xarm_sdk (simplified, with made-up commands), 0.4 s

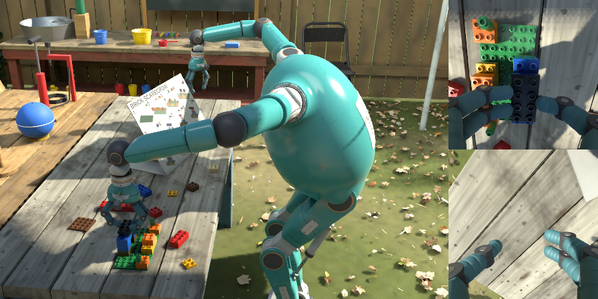R 525 -457 150, 1 0 -100, 61 79 1, 54, tips 0 -36 146, 12 35 147, -12 35 146. L 465 588 76, 1 1 -100, 99 13 1, 25, tips 0 23 130, 12 -19 131, -12 -19 131. Base. Camera -51 1692 887, 18 -88 -43, -98 -21 0
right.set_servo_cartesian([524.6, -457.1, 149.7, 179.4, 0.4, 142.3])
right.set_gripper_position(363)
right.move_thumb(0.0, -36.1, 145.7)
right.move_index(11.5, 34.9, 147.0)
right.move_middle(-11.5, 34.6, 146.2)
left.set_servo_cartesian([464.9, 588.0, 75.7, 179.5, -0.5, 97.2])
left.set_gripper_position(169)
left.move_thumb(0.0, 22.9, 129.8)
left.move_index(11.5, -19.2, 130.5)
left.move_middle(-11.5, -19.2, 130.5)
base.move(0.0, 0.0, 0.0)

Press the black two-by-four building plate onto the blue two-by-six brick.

right.set_servo_cartesian([524.7, -457.2, 149.6, 179.4, 0.4, 142.3])
right.set_gripper_position(361)
right.move_index(11.5, 34.8, 147.0)
right.move_middle(-11.5, 34.9, 146.2)
left.set_servo_cartesian([464.9, 587.6, 61.9, 179.5, -0.5, 97.2])
left.set_gripper_position(70)
left.move_thumb(0.0, 16.3, 126.7)
left.move_index(11.5, -13.9, 128.6)
left.move_middle(-11.5, -13.9, 128.6)
base.move(0.1, -0.1, 0.0)
